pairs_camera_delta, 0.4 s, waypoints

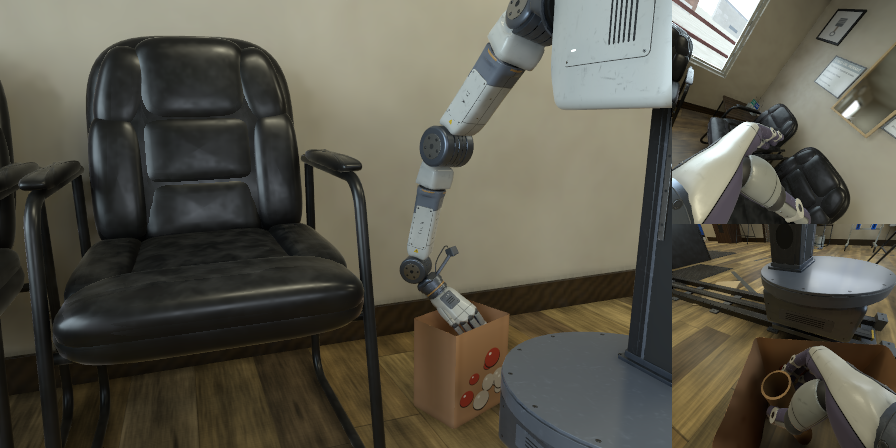R 361 270 1309, 50 72 48, 43 27 -86, 37, tips 16 19 124, 21 70 125, 5 72 125, -12 67 121, -27 67 109. L -58 -516 490, -13 2 99, 99 -1 13, 96, tips 15 12 123, 21 -106 124, 4 -106 125, -13 -107 122, -28 -104 102. Camera 743, -3 -98 -21

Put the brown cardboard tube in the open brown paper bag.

R: position x=-1 y=+1 z=+0 rotation rx=+0.1 ry=-0.1 rz=+0.2 grip=+8 thumb thumb_x=+0 thumb_y=-5 thumb_z=+0 index index_x=+0 index_y=+5 index_z=+0 middle middle_x=+0 middle_y=+4 middle_z=+0 ring ring_x=+0 ring_y=+5 ring_z=+0 little little_x=+0 little_y=+5 little_z=+0 | L: position x=+0 y=+0 z=+0
